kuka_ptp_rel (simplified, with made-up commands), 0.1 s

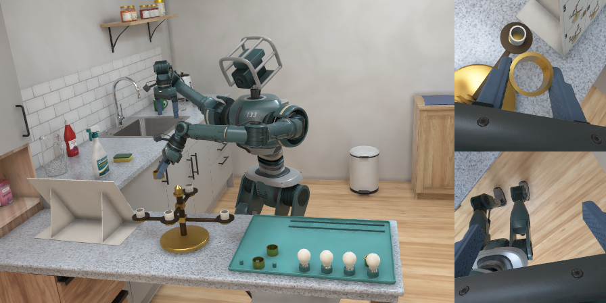R joints 154 55 -115 108 -48 107 -129, 330 -262 437, 0 0 -100, 0 -100 0, 110. L joints 100 16 -92 89 -105 63 46, 559 -56 270, 50 -34 -80, -55 -84 2, 41. Torso joints 425. Base. Camera 1530 1430 920, -64 -70 -32, -72 69 -9

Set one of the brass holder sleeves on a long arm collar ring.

R: PTP_REL {A1 -0.01, A2 -0.05, A3 0.00, A4 -0.02, A5 0.01, A6 -0.02, A7 0.02}
L: PTP_REL {A1 -1.89, A2 -3.62, A3 -0.81, A4 -6.66, A5 -0.85, A6 -1.49, A7 -1.04}
L: GRIP(31.5)
